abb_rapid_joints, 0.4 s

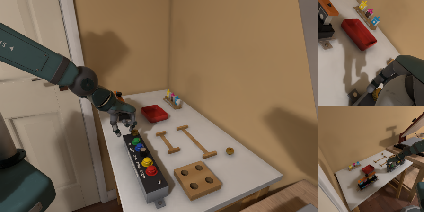R joints -70 0 128 15 0, 199 433 918, 0 0 -100, 34 94 0, 19, tips 15 23 124, 15 71 126, 7 43 74. Torso joints 492. Base. Camera 570 48 1263, -47 77 -43, 85 52 0
MoveAbsJ [-70.3,0.2,127.8,15.0,0.0], vmax, fine, tool0;
g_MoveTo 18.6;
Set_thumb [15.4,23.4,124.4];
Set_index [15.4,70.7,125.7];
Set_middle [6.5,43.3,74.3];
Set_torso [491.8];
Set_base [0.0,0.0,0.0];

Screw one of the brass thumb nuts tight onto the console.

MoveAbsJ [-68.6,-0.5,129.0,14.6,-0.1], vmax, fine, tool0;
Set_thumb [15.7,23.4,124.4];
Set_index [14.9,70.9,125.4];
Set_middle [6.5,43.2,74.4];
Set_base [-0.1,0.0,0.0];
